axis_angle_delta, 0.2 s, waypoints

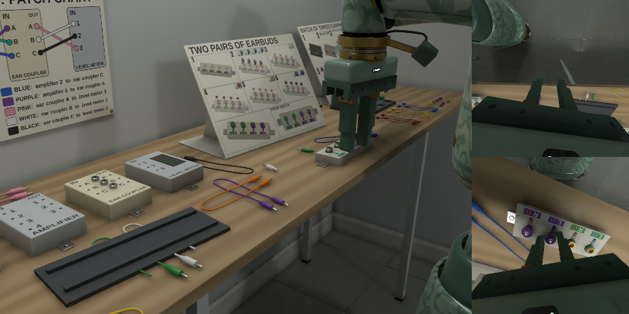R 403 -58 42, -1 2 -100, -30 95 2, 26. L 308 426 189, -1 0 -100, 45 89 0, 29. Base. Camera 211 1090 405, 38 -86 -35, -92 -40 0

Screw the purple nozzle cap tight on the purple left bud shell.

right position: 0.0 0.0 0.0; rotation: 0.01 -0.01 1.00 29.0
left position: 0.0 0.0 0.0
